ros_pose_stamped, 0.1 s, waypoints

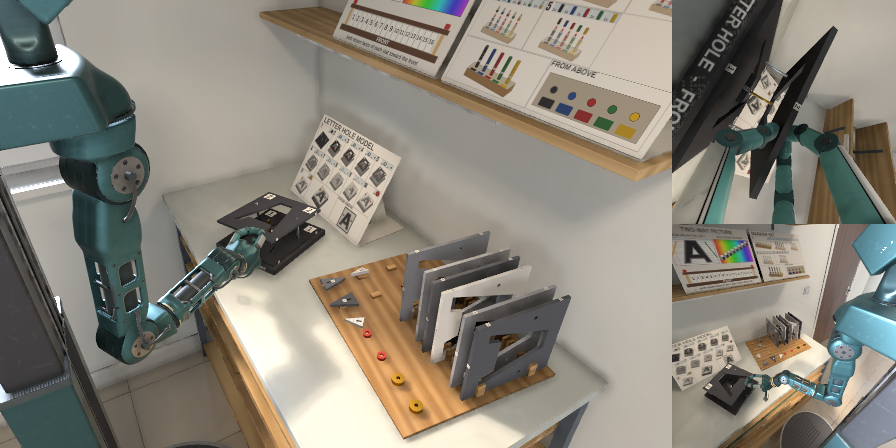R 413 282 949, 63 78 1, -3 1 100, 1, tips 0 -15 152, 6 3 152, -5 3 150. Base. Camera 55 -792 1713, 42 72 -55, 87 -50 1
pose: {position: {x: 0.4128, y: 0.2821, z: 0.9487}, orientation: {x: 0.224, y: 0.667, z: 0.666, w: 0.246}}
gripper: {position: 0.0014}
thumb: {thumb_x: 0.0000, thumb_y: -0.0147, thumb_z: 0.1521}
index: {index_x: 0.0058, index_y: 0.0033, index_z: 0.1523}
middle: {middle_x: -0.0049, middle_y: 0.0028, middle_z: 0.1496}
base: {forward: 0.0000, left: 0.0000, turn_left: 0.000}

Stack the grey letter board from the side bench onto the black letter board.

pose: {position: {x: 0.4129, y: 0.2816, z: 0.9331}, orientation: {x: 0.224, y: 0.666, z: 0.667, w: 0.247}}
gripper: {position: 0.0356}
thumb: {thumb_x: -0.0010, thumb_y: 0.0213, thumb_z: 0.1253}
index: {index_x: -0.0143, index_y: -0.0167, index_z: 0.1343}
middle: {middle_x: 0.0281, middle_y: -0.0232, middle_z: 0.1056}
base: {forward: 0.0001, left: 0.0000, turn_left: 0.000}
